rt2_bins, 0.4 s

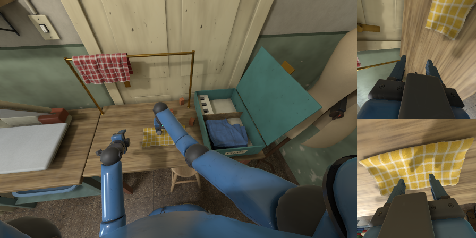R 594 39 60, 0 0 -100, 0 -100 0, 65. L 524 253 157, 78 6 -62, -62 -5 -78, 54. Base. Head -6 53. Camera 104 -7 829, 60 -6 -79, -10 -100 0

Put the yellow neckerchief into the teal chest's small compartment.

0 126 128 108 129 103 128 79 128 128 128 128 128 128 110 128 128 128 128 128
